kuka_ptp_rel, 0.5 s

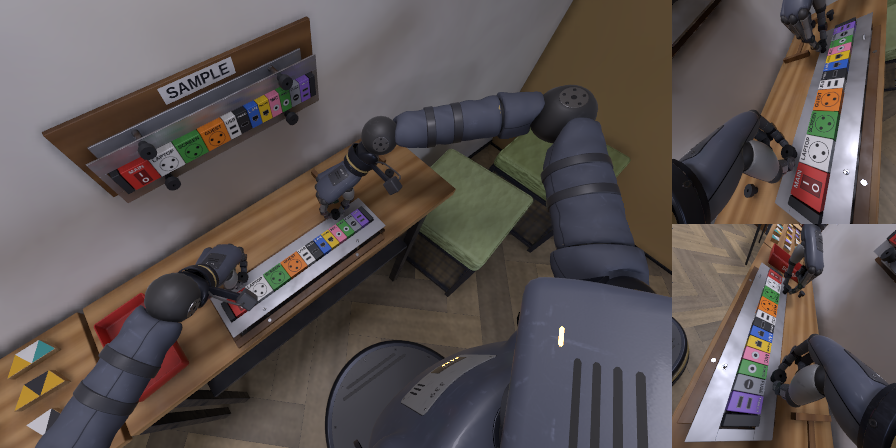R joints 104 39 -110 99 118 -45 -31, 516 -68 66, 0 -1 -100, 18 98 -1, 7, tips 15 32 124, 17 64 125, 6 44 63, -10 41 57, -22 41 52. L joints 86 65 -87 120 78 -55 18, 489 193 66, 0 0 -100, -76 65 0, 7, tips 15 -33 124, 15 -64 126, 7 -45 62, -10 -42 56, -22 -42 51. Torso joints 546. Base. Camera 181 132 711, 41 -25 -88, -54 -84 -2

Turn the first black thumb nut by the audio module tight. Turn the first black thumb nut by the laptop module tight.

R: PTP_REL {A1 10.94, A2 -2.11, A3 -12.49, A4 10.11, A5 -27.01, A6 10.33, A7 51.27}
R: GRIP(0.0)
R: SET_ring({ring_x -0.9, ring_y 1.6, ring_z -1.4})
L: PTP_REL {A1 -5.05, A2 -7.51, A3 7.44, A4 -18.28, A5 32.57, A6 -14.48, A7 -63.14}
L: GRIP(0.0)
SET_torso({t1 -1.1})
